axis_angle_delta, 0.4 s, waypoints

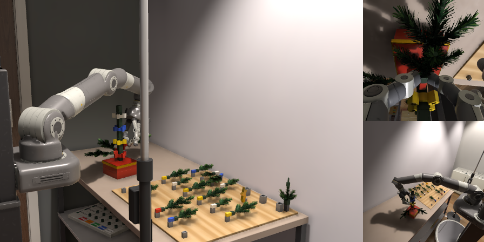R 538 432 909, -39 -21 -90, 28 -95 10, 5, tips 0 -15 175, 30 94 176, 0 13 178, -30 94 176. Base. Camera -204 -1408 1436, 48 85 -21, 87 -49 1

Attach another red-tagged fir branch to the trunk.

position: 0.1 -0.1 -1.3; rotation: 0.13 -0.99 -0.01 1.2; gripper: 0.0; thumb: 0.0 1.9 -1.0; index: 0.0 0.0 0.0; middle: 0.0 -3.1 -1.7; ring: 0.0 0.0 0.0
base: 0.0 0.0 0.0
